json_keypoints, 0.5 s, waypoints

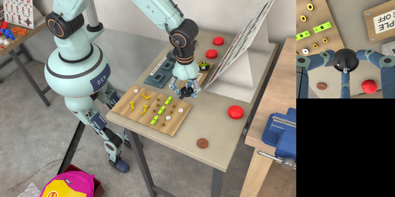R 534 -9 72, 0 0 -100, 79 61 0, 46, tips 0 -31 146, 27 15 146, -27 15 146. Base. Camera 820 -603 744, -44 54 -72, 86 49 -16
{"arm": {"points": [533.4, -8.3, 191.7, 507.5, -28.8, 71.7, 559.8, 11.5, 71.7], "thumb": [0.0, -31.2, 146.0], "index": [26.7, 15.5, 145.9], "middle": [-27.0, 15.2, 145.9]}, "base": [0.0, 0.0, 0.000]}

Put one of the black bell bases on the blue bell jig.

{"arm": {"points": [442.1, 30.9, 191.7, 416.5, 33.9, 71.8, 467.1, 27.8, 71.7], "thumb": [0.0, -21.7, 143.4], "index": [14.1, 8.2, 141.5], "middle": [-14.0, 8.1, 141.5]}}
